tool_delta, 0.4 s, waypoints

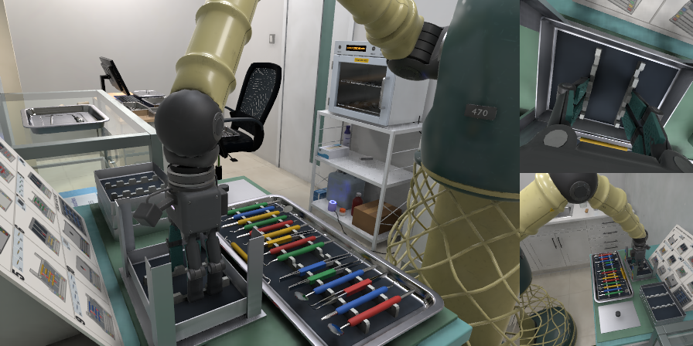R -89 335 452, 0 100 0, -53 0 85, 66. Camera 375, 1 35 94, 100 -3 0

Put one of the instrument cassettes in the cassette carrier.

R500500506500500500510
